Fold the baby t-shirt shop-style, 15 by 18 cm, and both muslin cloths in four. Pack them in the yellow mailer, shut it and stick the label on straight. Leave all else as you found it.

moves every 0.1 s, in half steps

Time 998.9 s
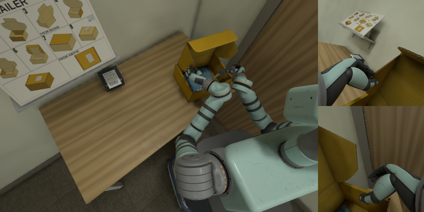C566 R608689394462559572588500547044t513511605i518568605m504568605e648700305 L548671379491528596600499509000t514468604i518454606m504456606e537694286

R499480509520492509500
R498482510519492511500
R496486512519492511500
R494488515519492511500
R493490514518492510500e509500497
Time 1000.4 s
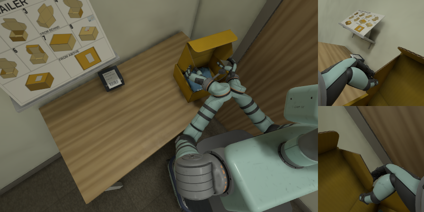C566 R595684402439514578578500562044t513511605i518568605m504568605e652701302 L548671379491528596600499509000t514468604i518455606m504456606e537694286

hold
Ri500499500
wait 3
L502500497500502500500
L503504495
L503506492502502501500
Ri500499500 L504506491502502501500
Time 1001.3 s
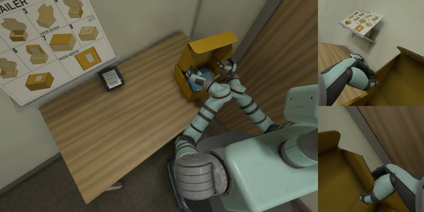C566 R595684402439514578578500562044t513511605i518568605m504568605e651701302 L548672378492527596600500508000t514468604i518454606m504456606e537694285

L503506492502502501500
L505506493e502506490
L505506493500502500500e505506486
L503508492500504500500e499506487
L503508492e496506488
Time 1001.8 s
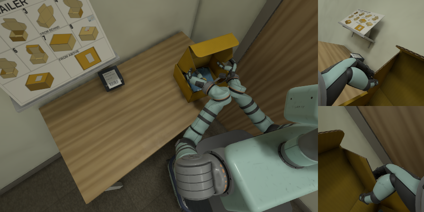C566 R595683402439514578578500562044t513511605i518568605m504568605e651701302 L549674377493526596600500507000t513468604i518454606m504456606e537696282

Ri501499500 L503508492503502499500e498506489
L503508492503502499500e499506487
L503508492e499506487
L503508492500504500500e498504489
L502508494e498504489
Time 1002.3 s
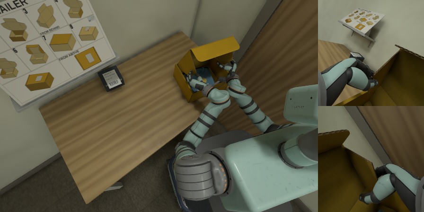C566 R595683402439514578578500562044t513511605i518568605m504568605e651701302 L550677375495525597600500505001t513468604i518454606m504456606e537697279

L502506494501502498500e500504490
Ri499499500 L502506494e500504490
L501504496500502500500e499504494
Le499502497
Ri500499500
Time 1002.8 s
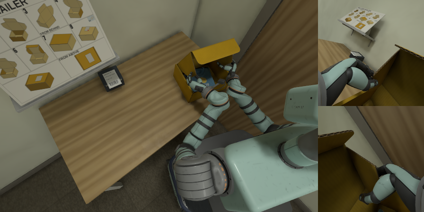C566 R595684402439514578578500562044t513511605i518567605m504568605e651701302 L550679374496524597600500504001t513468604i518454606m504455606e537698277

hold
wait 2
R511496481t500496500i500504500m500505500
R525496461t500494500i500507500m500507500 Lt500492498
R537492447499498497500i500507500m500506500e528506446
R541488441501498496500i500504500e532504440
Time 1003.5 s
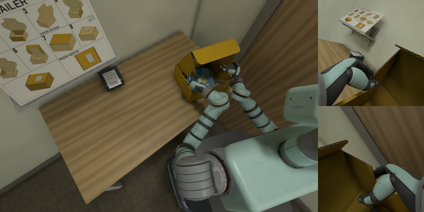C566 R600683395438515577578499563054t513506605i518573605m504573605e655702295 L550679374496524597600500504001t513468604i518454606m504456606e537698277

R535484454501496491500e536498459
R527478472502492487500
R521464488501490481500
R518454495500488476500
R516446499501486474500e551478543
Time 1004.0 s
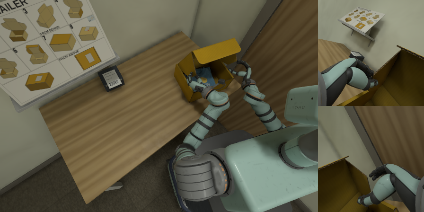C566 R607677388436522573573489567057t513505605i518574605m504574605e667700293 L550679374496524597600500504001t513468604i518454606m504456606e537698277

R513442499501486474500e549474549
R507448497499486473500e542474549
R501456498499486473500e536472547
R498460499501486474500e533470547
R499460502501486474500
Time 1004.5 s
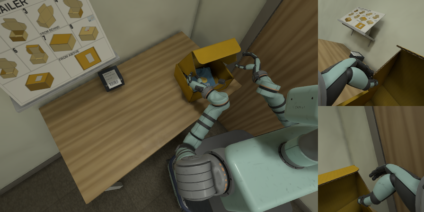C566 R610665387434539565558472576057t513505605i518574605m504574605e678692306 L550679374496524597600500504001t513468604i518454606m504456606e537698277

R499462502501486474500
R497464501501486474500 Lt501492498i499506498
R496466499499486473500
R494468501498486474500
R493470503500486476500
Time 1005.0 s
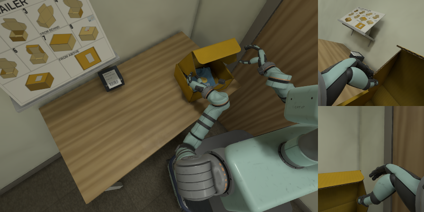C566 R609655388438556555537458583057t513505605i518574605m504574605e684682319 L550679374496524597600500504001t513468605i518454606m504456606e537698277

R492474504501488474500e520454541
R493480503500490478500e515460535
R494484501500492486500
R496490499500496493500
hold
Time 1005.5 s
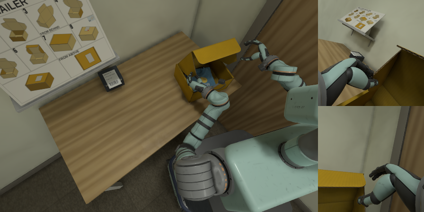C566 R608651389444566551522452585057t513505605i518574605m504574605e687674327 L550679374496525597600500504001t513468605i518454606m504456606e537698277

hold
hold
hold
R497498498
R494498498
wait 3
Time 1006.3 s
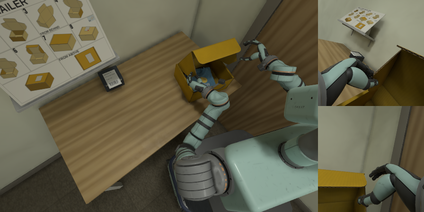C566 R607652389444566551522453585057t513505605i518574605m504574605e686674327 L550679374496524597600500504000t513468605i518454606m504456606e537698277

R496494499501496496500
R492490502500494490500
R487486501500492483500 L499500497503502499500
R481484499500488478500 L499502497t501492497
R477486498500488478500 L501504496500502500500
